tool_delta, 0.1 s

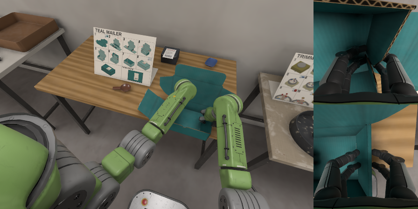R 271 661 394, 8 94 33, 94 4 -34, 26, tips 18 -21 145, 18 21 145, -18 22 145, -18 -21 145. L 63 705 462, -22 96 15, -91 -26 32, 0, tips 18 9 147, 18 -4 144, -18 -3 144, -18 10 147. Base. Camera 1500, 0 80 60, 100 0 0

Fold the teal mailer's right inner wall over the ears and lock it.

R508501513497515498494t500503499i500493499m500493499r500507499 L503498509501500500500t500484492i500517492m500517491r500475487
